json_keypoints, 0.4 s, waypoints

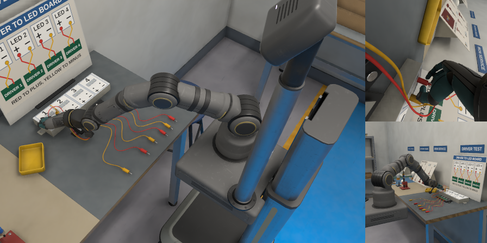R 668 288 52, 82 -27 -50, 36 93 9, 11, tips 14 23 90, 14 56 91, 6 37 57. Base. Camera -154 730 1117, 32 -54 -78, -81 -58 7
{"arm": {"points": [569.5, 321.3, 112.0, 662.5, 274.2, 50.6, 673.6, 302.6, 53.4], "thumb": [14.0, 23.1, 90.0], "index": [14.4, 55.7, 91.1], "middle": [5.8, 37.0, 57.4]}, "base": [0.0, 0.0, 0.000]}

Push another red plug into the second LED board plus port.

{"arm": {"points": [568.4, 320.2, 117.4, 660.3, 274.2, 53.5, 671.5, 303.3, 56.3], "thumb": [14.1, 22.7, 90.0], "index": [14.2, 56.2, 91.0], "middle": [5.6, 37.0, 62.3]}, "base": [-0.1, 0.0, 0.000]}
